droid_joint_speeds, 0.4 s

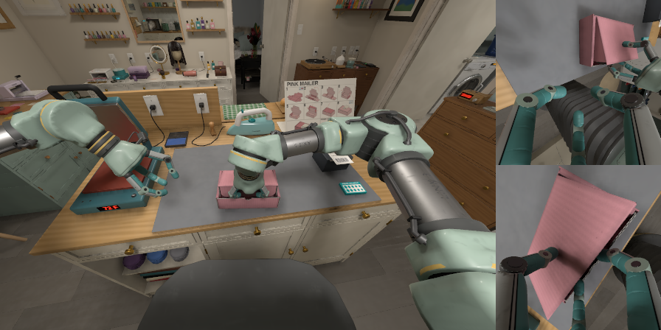R joints 94 16 -95 118 -145 109 67, 461 -7 963, 36 0 -93, -93 -1 -36, 64, tips 0 -43 147, 33 20 146, -32 20 146. L joints 103 67 -97 114 -81 80 -42, 421 228 1044, 0 -58 -82, 49 -71 50, 44, tips 0 30 147, 26 -15 147, -26 -15 147. Torso joints 363. Base. Head -1 43. Camera 108 1 1403, 73 -1 -68, -2 -100 0

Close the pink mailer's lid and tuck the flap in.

[-0.02, 0.01, 0.05, -0.08, 0.12, -0.02, -0.09, 0.67, 0.000, 0.000, 0.000, 0.002, -0.001, 0.000, 0.000, 0.000, 0.000, 0.00, 0.00, 0.00, 0.00, 0.00, 0.00, 0.00, 0.69, 0.000, 0.000, 0.000, 0.000, 0.000, 0.000, 0.000, 0.000, 0.000, 0.000, 0.000, 0.000, 0.000, 0.00, 0.00]
